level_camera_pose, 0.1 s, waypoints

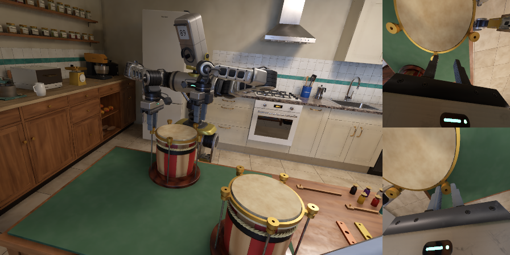R -144 328 826, 0 100 0, -38 0 -93, 22. L 60 273 824, 0 100 0, 61 0 79, 38. Base. Camera 572, 3 36 93, 100 -8 0
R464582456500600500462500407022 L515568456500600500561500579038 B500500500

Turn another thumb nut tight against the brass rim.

R464582456500600500410500457000 L515567459500600500547500588038
